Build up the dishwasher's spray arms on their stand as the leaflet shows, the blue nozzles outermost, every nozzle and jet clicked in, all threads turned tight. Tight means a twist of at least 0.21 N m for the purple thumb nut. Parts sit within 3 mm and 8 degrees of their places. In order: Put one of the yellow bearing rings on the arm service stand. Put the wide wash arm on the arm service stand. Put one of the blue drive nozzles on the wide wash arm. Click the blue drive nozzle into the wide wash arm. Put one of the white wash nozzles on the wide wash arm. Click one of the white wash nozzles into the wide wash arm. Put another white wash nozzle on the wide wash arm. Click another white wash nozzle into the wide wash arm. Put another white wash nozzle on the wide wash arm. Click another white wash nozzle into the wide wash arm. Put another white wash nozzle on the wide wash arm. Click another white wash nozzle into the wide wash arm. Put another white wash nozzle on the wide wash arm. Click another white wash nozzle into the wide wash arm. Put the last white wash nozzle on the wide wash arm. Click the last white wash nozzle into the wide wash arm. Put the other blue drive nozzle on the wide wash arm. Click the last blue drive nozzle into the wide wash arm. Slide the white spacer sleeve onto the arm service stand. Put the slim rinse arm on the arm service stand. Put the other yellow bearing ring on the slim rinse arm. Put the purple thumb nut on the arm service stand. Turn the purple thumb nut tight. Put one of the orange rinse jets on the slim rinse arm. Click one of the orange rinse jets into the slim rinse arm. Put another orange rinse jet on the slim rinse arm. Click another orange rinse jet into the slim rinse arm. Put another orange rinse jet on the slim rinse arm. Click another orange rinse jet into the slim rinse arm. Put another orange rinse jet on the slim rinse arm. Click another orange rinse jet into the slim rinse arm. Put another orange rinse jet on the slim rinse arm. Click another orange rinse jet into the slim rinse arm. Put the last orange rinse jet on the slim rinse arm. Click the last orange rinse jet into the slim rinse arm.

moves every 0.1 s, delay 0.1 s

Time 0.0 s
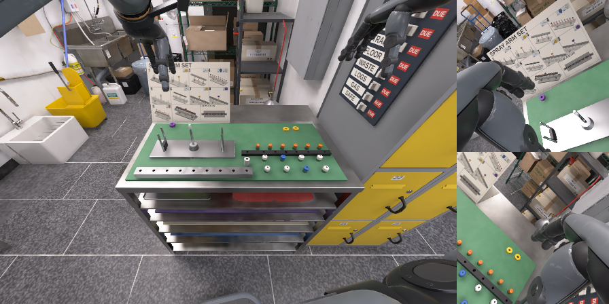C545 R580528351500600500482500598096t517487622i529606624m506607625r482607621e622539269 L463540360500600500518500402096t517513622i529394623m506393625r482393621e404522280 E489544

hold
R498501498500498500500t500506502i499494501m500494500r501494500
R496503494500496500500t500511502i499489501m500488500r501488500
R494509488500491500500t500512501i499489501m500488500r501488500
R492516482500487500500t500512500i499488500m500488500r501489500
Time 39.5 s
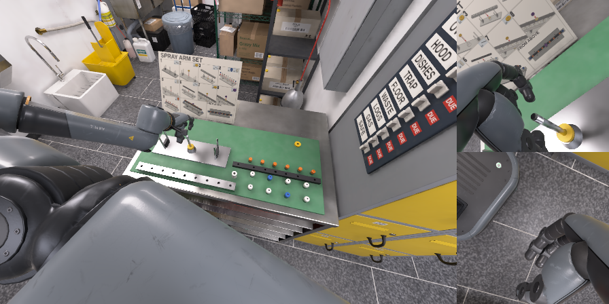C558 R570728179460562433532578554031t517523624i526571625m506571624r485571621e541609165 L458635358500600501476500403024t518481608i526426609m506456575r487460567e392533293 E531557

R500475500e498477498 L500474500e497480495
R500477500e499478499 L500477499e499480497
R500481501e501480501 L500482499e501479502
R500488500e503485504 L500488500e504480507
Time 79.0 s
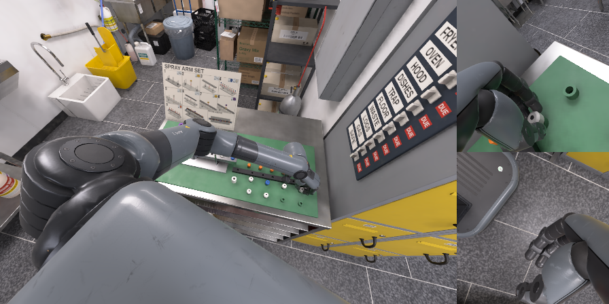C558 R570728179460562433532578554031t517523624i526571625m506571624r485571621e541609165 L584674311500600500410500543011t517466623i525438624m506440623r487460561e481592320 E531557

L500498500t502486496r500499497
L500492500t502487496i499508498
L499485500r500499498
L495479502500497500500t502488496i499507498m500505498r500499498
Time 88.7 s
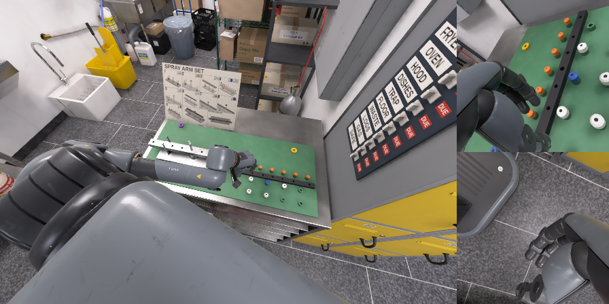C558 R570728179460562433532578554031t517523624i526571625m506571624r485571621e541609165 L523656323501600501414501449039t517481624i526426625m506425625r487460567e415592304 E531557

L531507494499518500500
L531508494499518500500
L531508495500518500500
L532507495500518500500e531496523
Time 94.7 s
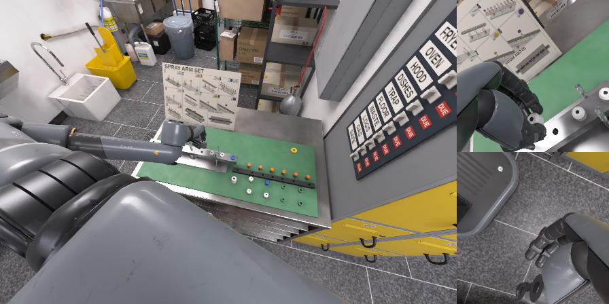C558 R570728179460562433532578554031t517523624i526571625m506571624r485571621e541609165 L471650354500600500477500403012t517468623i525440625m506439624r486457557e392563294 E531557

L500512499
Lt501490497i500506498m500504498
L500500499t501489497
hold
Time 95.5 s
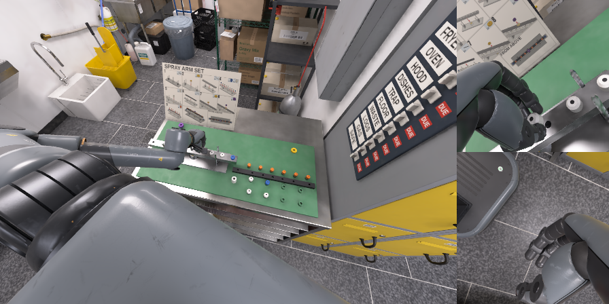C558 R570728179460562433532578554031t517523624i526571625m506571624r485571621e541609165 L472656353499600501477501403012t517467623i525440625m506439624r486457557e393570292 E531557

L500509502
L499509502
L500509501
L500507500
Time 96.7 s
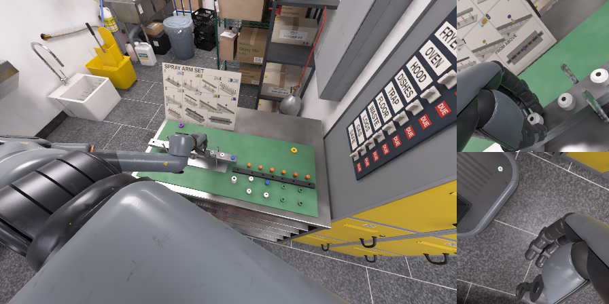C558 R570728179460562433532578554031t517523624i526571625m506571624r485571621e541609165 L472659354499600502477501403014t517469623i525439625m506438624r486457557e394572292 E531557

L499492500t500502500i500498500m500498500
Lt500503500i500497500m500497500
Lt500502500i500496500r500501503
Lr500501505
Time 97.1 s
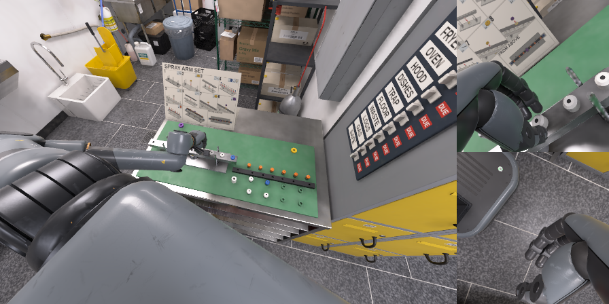C558 R570728179460562433532578554031t517523624i526571625m506571624r485571621e541609166 L472657354499600502477501403020t517472623i525436625m506436624r486457557e393571292 E531557

L500500501t500496500i500504500m500502501r500503509
Lt500495500i499506500m500504501
Lt500495500r500501505
Lt500496500i499506500m500505500
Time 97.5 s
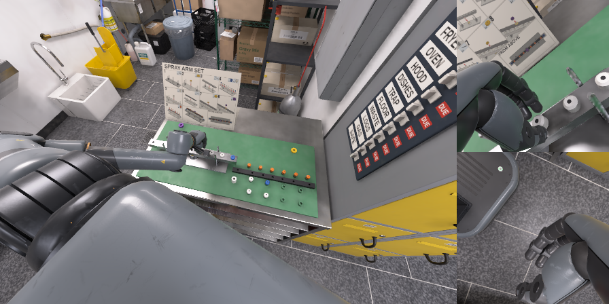C558 R570728179460562433532578554031t517523624i526571625m506571624r485571621e541609165 L472657354499600502477501403014t517469624i525439625m506438625r487460566e393570292 E531557

Lt500496500m500505500
Lt500497500i500502500m500502500
Lt501494498i500504498m500502498r500500499
Lr500500498
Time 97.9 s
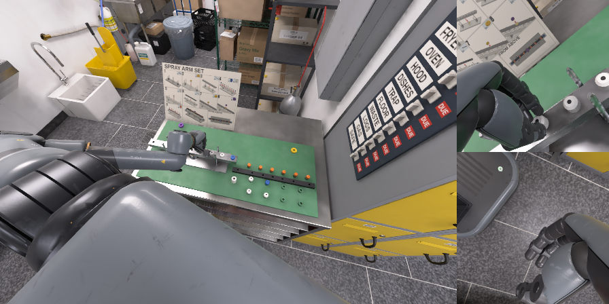C558 R570728179460562433532578554031t517523624i526571625m506571624r485571621e541609165 L472657354499600502477501403007t517465623i524442625m506442624r487460566e393570292 E531557

Lt501492498i499506498m500504499r500500497
Lr500500497
L500502500t500494499
L500507499m500504498r500499498
L500512499
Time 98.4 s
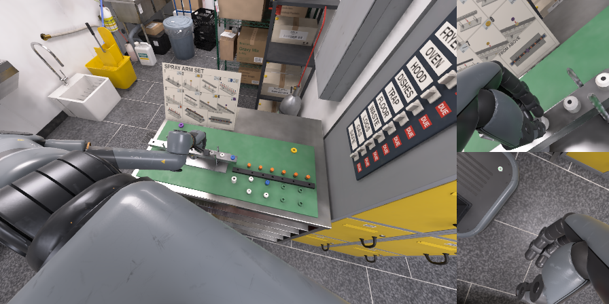C558 R570728179460562433532578554031t517523624i526571625m506571624r485571621e541609166 L472657354499600502477502403005t517465623i524444624m506442625r487460563e393571292 E531557

L499516499
L498518500i500502499
L498515499i500503499m500504499
L498515499t502493498
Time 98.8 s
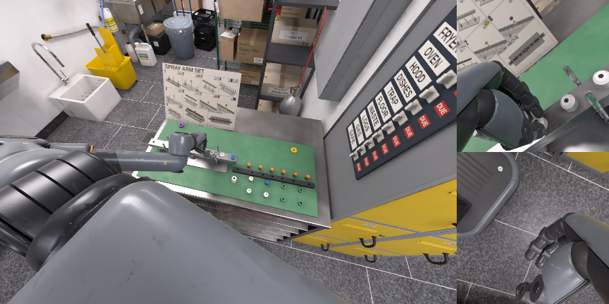C557 R570729180460562433532578554031t517523624i526571625m506571624r485571621e541609167 L472659355499600503477503403005t516465623i524445624m506442624r487459562e394573293 E531557

hold
hold
L498504500t501495499i500502500m500503499e499496502
L498494500t500498500i500501500m500501500
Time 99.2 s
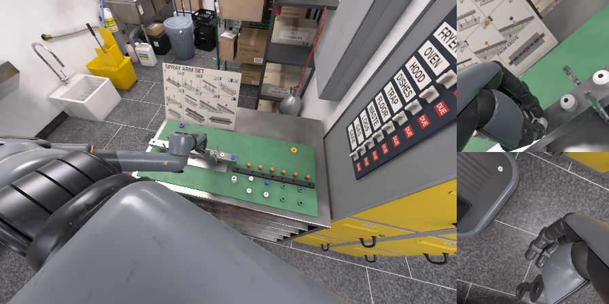C557 R570729180460562433532578554031t517523624i526571625m506571624r485571621e541609167 L472659355499600503477503403005t516465623i524445624m506442625r487459562e394572293 E531557

L499488501t500501500i500500499m500500499
L501481499t500503500i500499500m500498500
L504472495500501500500t500507500i501491500m500493500r500500502
L510466492500503500500t501512500i501486501m500488500r500501503
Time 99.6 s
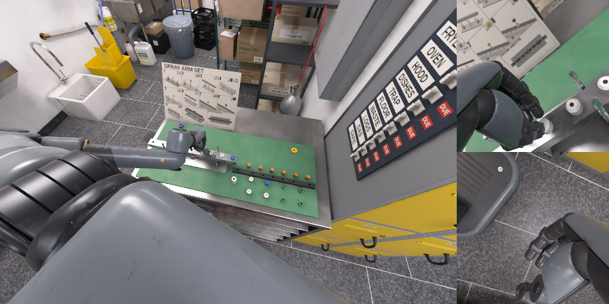C558 R570728179460562433532578553031t517523624i526571625m506571624r485571621e541609165 L472652353499600502477501403007t516466623i524444624m506441625r487459562e392565293 E531557

L520474488500505500500t501514501i502483501m500486500r500501503
L528487482499507500500r500501503e504503507
L535500477499509500500e508521506
L539509474500510500500t500502500r500500501e513535504
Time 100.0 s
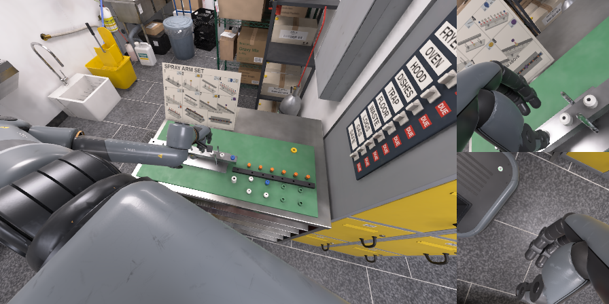C558 R570728179460562433532578554031t517523624i526571625m506571624r485571621e541609165 L482643347499600501469501405037t517480624i526426625m506426625r487460566e394565296 E531557

L541514473500511500500e516540503
L541515472499511500500e519539503
L540515472499510499500e521537502
L541516473500510499500e523535502
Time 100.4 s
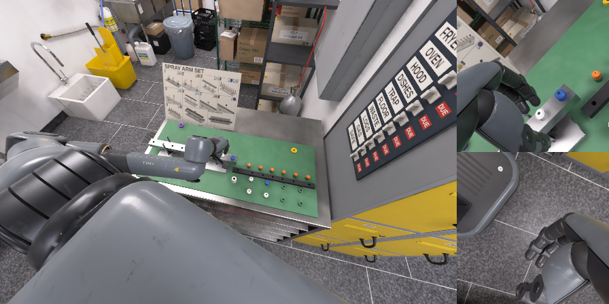C558 R570728179460562433532578554031t517523624i526571625m506571624r485571621e541609166 L499649335499600501454500411039t517481624i526426625m506426625r487460566e402583297 E531557

L540516473500511500500
L540515473499511500500
L540515473499510499500
L541515472499510499500
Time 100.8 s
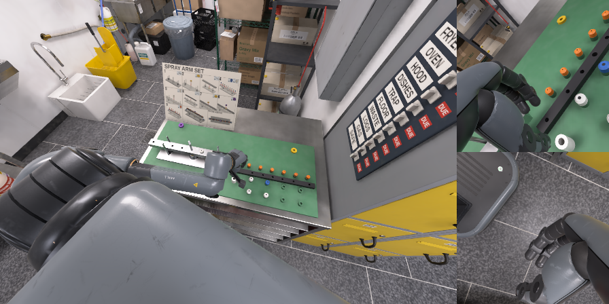C558 R570728179460562433532578554031t517523624i526571625m506571624r485571621e541609165 L517656323499600501441500420039t517481624i526426625m506426625r487460566e414597297 E531557

L541515472500511499500e531522503
L540515473500511500500e532519504
L537514475499510500500e531518502
L533513477499509499500e528515500
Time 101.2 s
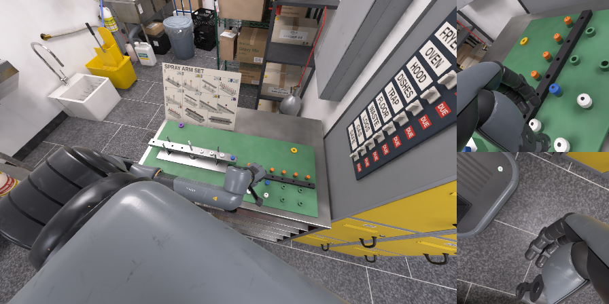C558 R570728179460562433532578554031t517523624i526571625m506571624r485571621e541609165 L534663311499600501428500430039t517481624i526426625m506426625r487460566e428606298 E531557

L525510482499507499500e521510500
L517506488500504499500e515506500
L508503495e507503500
Le502500499
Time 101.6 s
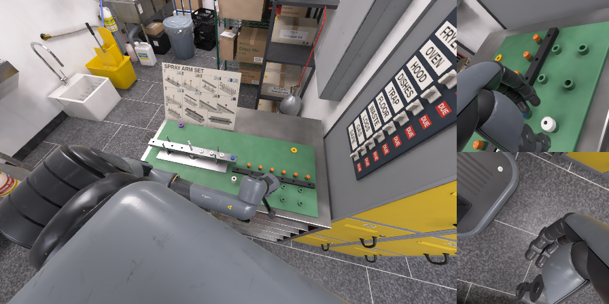C558 R570728179460562433532578554031t517523624i526571625m506571624r485571621e541609165 L544666304500600501423500437039t517481624i526426625m506426625r487460566e435609298 E531557

L500499500
hold
L500501500t500496500i500504500m500503500
L499507501t500490500i499509500m500509500
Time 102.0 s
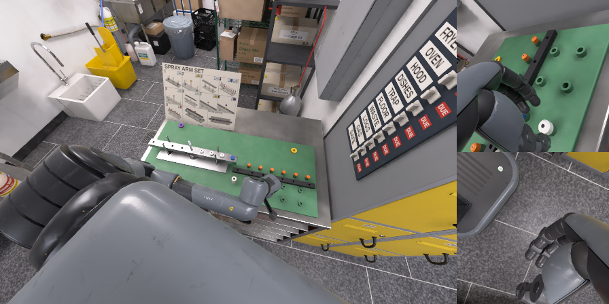C558 R570728179460562433532578554031t517523624i526571625m506571624r485571621e541609165 L544666304500600500423500436039t517481624i526426625m506426625r487460566e435609298 E531557

L499514501t500487500i499513500m500512500
L499517501500501500500t500494500i500504500m500506500
L499516501t501491497i500506498m500504498r500500499
L500510500t500498500i500504500m500503500r500500501
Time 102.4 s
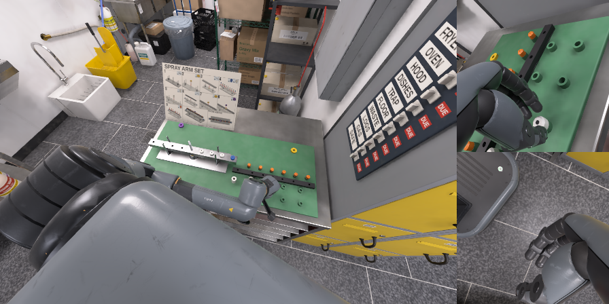C558 R570728179460562433532578554031t517523624i526571625m506571624r485571621e541609165 L544672305500600500422500437017t517470624i525436625m506436625r487460566e435610297 E531557

L500504500t500496499i500504499m500503499r500499500
Lt502485495i499508497m500507497r500500498
Lt503473489i499513495m500512495r500500497
Lm500511495r500500497
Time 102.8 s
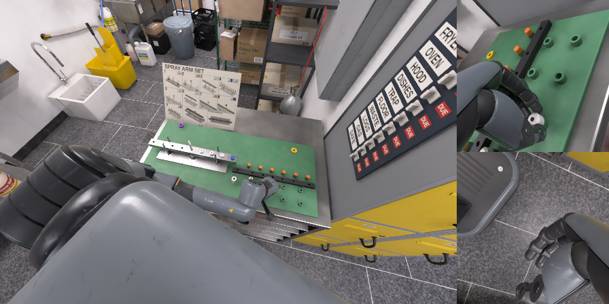C558 R570729179460562433532578554031t517523624i526571625m506571624r485571621e541609166 L544674305500600500422500437011t517467623i525439624m506438624r487460565e435610297 E531557

Lt503474489i499513495m500512495r500500497
Lt503475490r500500497
Lt503477491i499512496r500500497
Lt503478491i499511496m500511495r500500497
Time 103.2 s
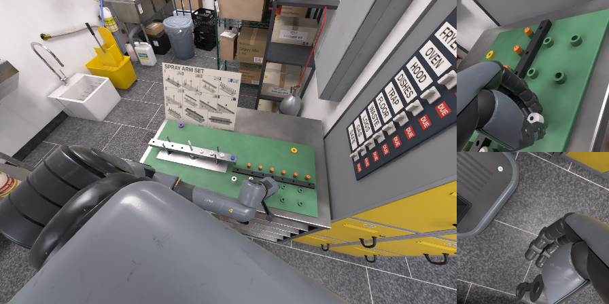C558 R570728179460562433532578554031t517523624i526571625m506571624r485571621e541609166 L544674305500600500422500437010t517466623i525439624m506439624r487460561e435610297 E531557

L500499500t502480492i499510497m500510496
L500492500t502486496i499507498m500506498r500499497
L499484501t501488496i500506498
L492478503500498500500t501489497m500506498
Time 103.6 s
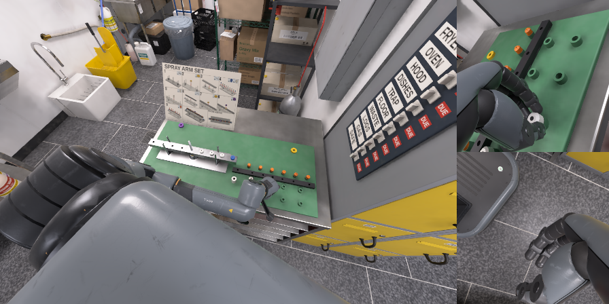C558 R570728179460562433532578554031t517523624i526571625m506571624r485571621e541609165 L544672305500600500422500437011t517466623i525439624m506438624r487459558e435610297 E531557

L483475506500496500500t501489497r500499499
L469479510500494500500e472486503
L458484514500493500500t502486495i499507498m500507497r500499499
L452487517500492501500t502484494i499508498
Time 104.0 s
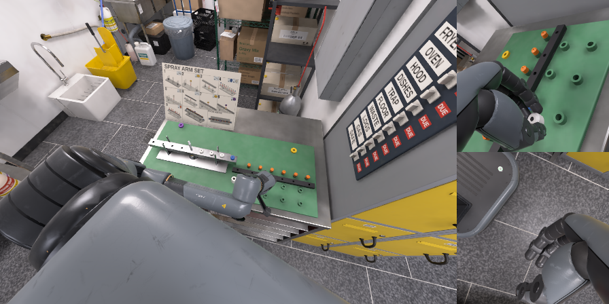C558 R570728179460562433532578554031t517523624i526571625m506571624r485571621e540609165 L534662308500600500427501432012t517467623i525439624m506438624r487458557e423603298 E531557

L450487518500491501500t502483494m500508497
L450488517500490500500i499509497m500508496
L451488517500491500500e462462495
L451487517500491501500e465457497
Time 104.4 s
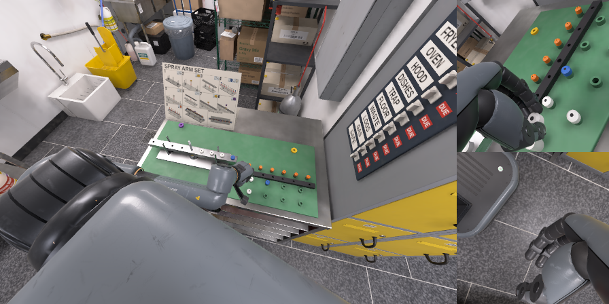C558 R570728179460562433532578554031t517523624i526571625m506571624r485571621e541609165 L513656316501600500437500423011t517466623i525439624m506438624r486457556e405589295 E531557

L452487518500491501500e469455495
L452488519500491500500e472450495
L452488520500491500500e477445497
L453488522500491500500e484441500
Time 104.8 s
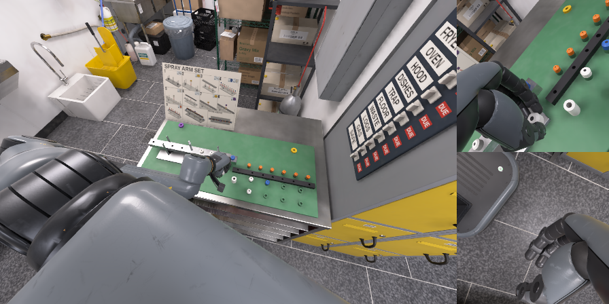C558 R570728179460562433532578554031t517523624i526571625m506571624r485571621e541609165 L491651324500600500448500415011t517466623i525439624m506438624r486457556e393567293 E531557

L455488526500491501500e492439505
L457488529500491501500
L459489531500491500500
L465490529501493500500
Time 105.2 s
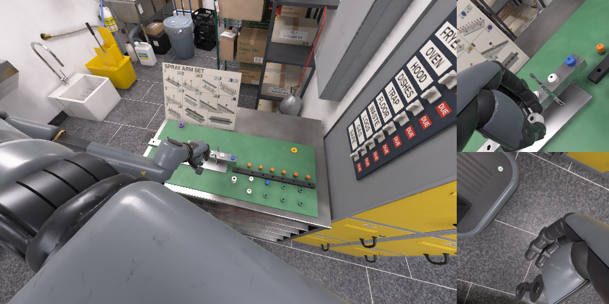C558 R570728179460562433532578554031t517523624i526571625m506571624r485571621e541609165 L472646336500600500460500408011t517466623i525439624m506438624r486457556e393540297 E531557

L474492524500495500500e537440530
L477493523499495500500e536453524
L471490531500493501500e526465511
L465490534500492501500e515476502
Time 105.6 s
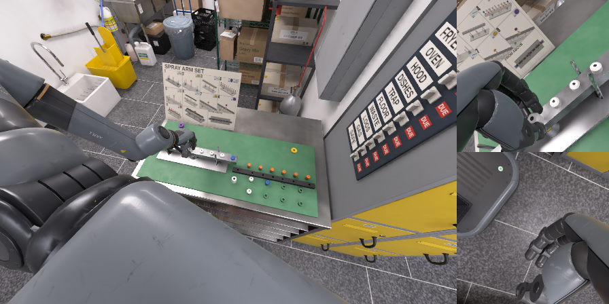C558 R570728179460562433532578554031t517523624i526571625m506571624r485571621e541609165 L459642347500600500468500405011t517466623i525439624m506438624r486457556e406519305 E531557

L468495530500493500500e503492498
L475505523500495500500
L487521514
L494532507501499500500e460561479
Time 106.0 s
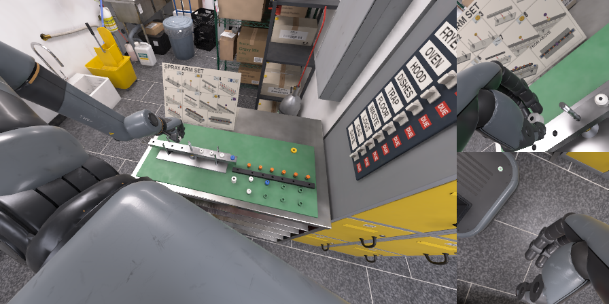C558 R570728179460562433532578554031t517523624i526571625m506571624r485571621e541609166 L448643359500600499476499403011t517466623i525439624m506438624r486457556e403523304 E531557

L495530502
L498523499
L501513499
L502505499500499501500
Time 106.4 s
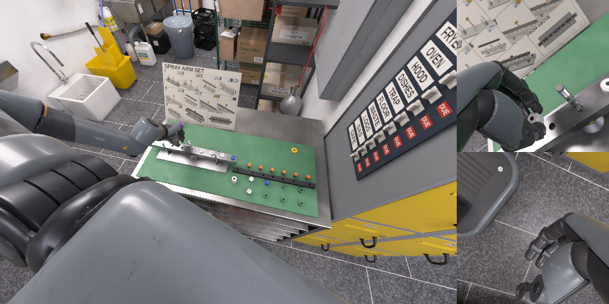C558 R571728179460562433532578554031t517523624i526571625m506571624r485571621e541609165 L447654360500600500476500403011t517466623i525439624m506438624r486457556e393542297 E531557

hold
L501499500500500500500
hold
hold
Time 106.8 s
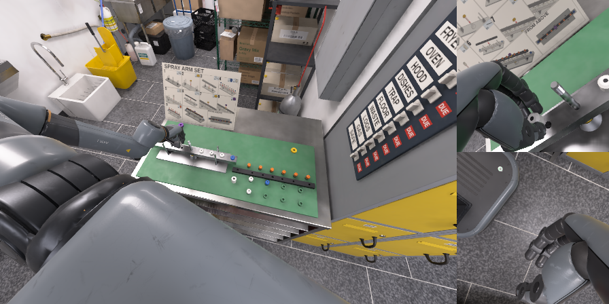C558 R570728179460562433532578554031t517523624i526571625m506571624r485571621e540609165 L447654360500600500477500403011t517466623i525439624m506438624r486457556e392542297 E531557

L503504497503500498500
L505508496504500497500
L502509498503500498500
L499508502
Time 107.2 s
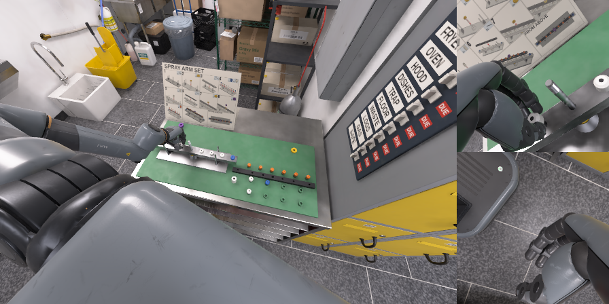C558 R570728179460562433532578554031t517523624i526571625m506571624r485571621e541609165 L448657359502600503477504403011t517466623i525439624m506438624r486457556e391548294 E531557

L499509502
L500509500
L500507500t501485495
Lt501482494i499510497m500509497
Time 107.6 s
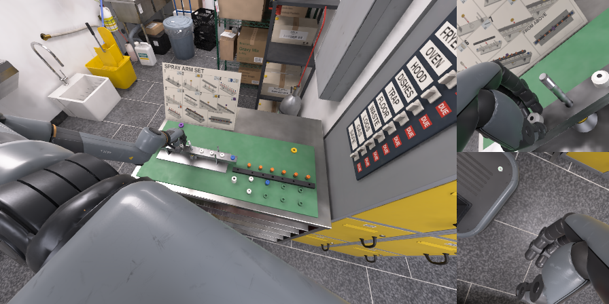C558 R570728179460562433532578554031t517523624i526571625m506571624r485571621e541609166 L448660360503600504477505403011t517466623i525439624m506439623r486457556e390551293 E531557

Lt501481493
hold
Lt501485495i499507497m500507497
L499502499t501495499i500502499m500502499
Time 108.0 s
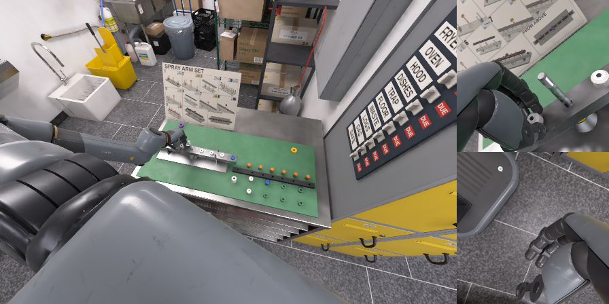C558 R570728179460562433532578554031t517523624i526571625m506571624r485571621e541609166 L448660360503600504477505403011t517466623i525440624m506439624r486457556e390552293 E531557

L499500500t500501500i500499500m500499500
L499495501t500502500i500499500m500499500
L499491502t500502500i500498500m500499500
L499493501t500502500i500498500m500498500
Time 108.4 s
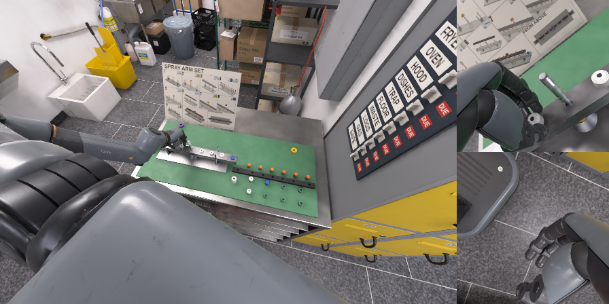C558 R570728179460562433532578554031t517523624i526571625m506571624r485571621e541609165 L447658359503600504477504403015t517469623i525438624m506437624r486457556e390548293 E531557

Lm500499500
L500499500t500502500i500498500m500499500r500501503
Lt500502500i500498500m500499500r500501505
Lt500498501i500502500m500501501r500502510
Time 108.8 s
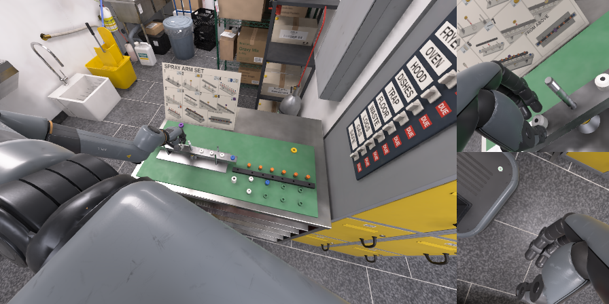C558 R570728179460562433532578554031t517523624i526571625m506571624r485571621e541609165 L447657360503600504477505403019t517471623i525435624m506436624r487458558e390548294 E531557

Lt500496500i500504500m500503501
hold
Lt500495500i500505500m500505500
Li500504500m500505500
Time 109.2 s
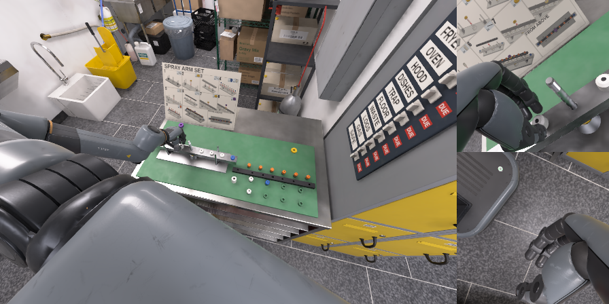C558 R570728179460562433532578554031t517523624i526571625m506571624r485571621e541609165 L447657360503600504477504403013t517468623i525439624m506438625r487460566e390548293 E531557

Lt500496500i500504500m500505500
Lt501495498i500502499m500502499
Lt501495498r500500498
Lt501493498i500503499m500504498
Lr500500497
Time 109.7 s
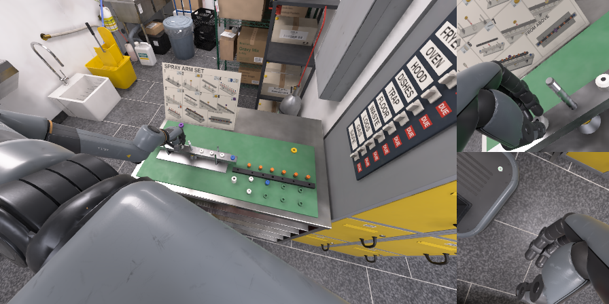C558 R570728179460562433532578554031t517523624i526571625m506571624r485571621e541609165 L447657360503600504477504403006t517464623i524442624m506441625r487460565e390548293 E531557

L500502500m500505498
L500506500
L500510500
L499515500
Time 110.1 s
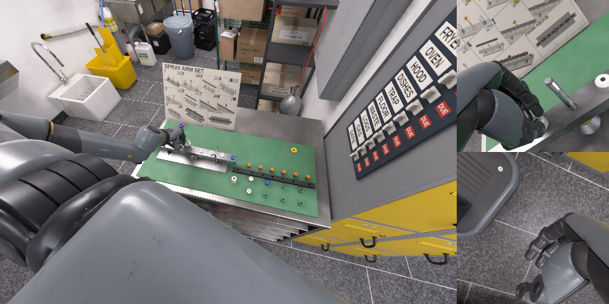C557 R570728179460562433532578554031t517523624i526571625m506571624r485571621e541609166 L448658361503600505477505403005t517464623i524443624m506442625r487460563e390550294 E531557

L498518499
L499515500i500502500
Lm500504499
hold
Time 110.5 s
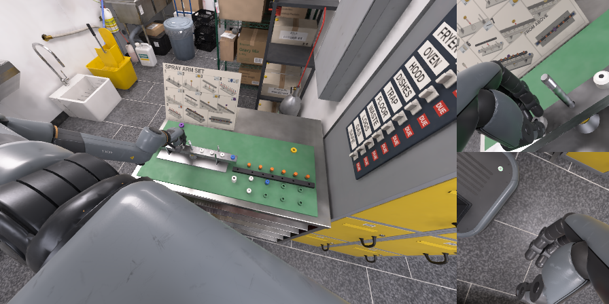C557 R570729180460562433532578554031t517523624i526571625m506571624r485571621e541609167 L448659362502600505477506403005t516464623i524443624m506442624r487460563e390552295 E531557

L499514500
L499513500t501495499m500503499
L499504500t500498500i500501500m500501500
L499494500t500501500i500499500m500499500
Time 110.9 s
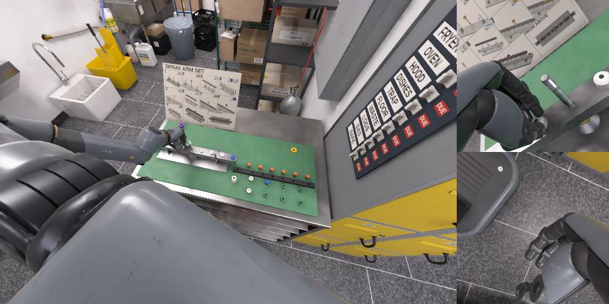C557 R570728180460562433532578554031t517523624i526571625m506571624r485571621e541609167 L448658361502600505477505403006t516464623i524443625m506441625r487460563e390551294 E531557

L500487501t500502500i500499500m500499500e502477505
L499481500t500503500i500498500m500497500
L500478497t500507500i501492500m500493500r500500501
L502478496t500512500i501487500m500488499r500500502e515462515
